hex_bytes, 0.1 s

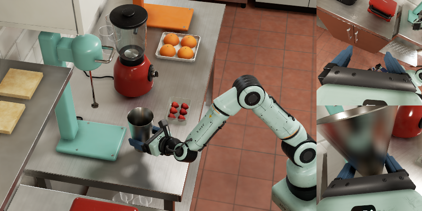R -98 1459 1300, -72 30 63, 66 0 75, 79. L 444 1256 718, -75 66 8, 2 -10 100, 94. Camera 1545, -2 71 71, 100 2 0

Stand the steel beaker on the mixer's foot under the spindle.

84D79C90F8A57FE7CA43B800800800800800800000
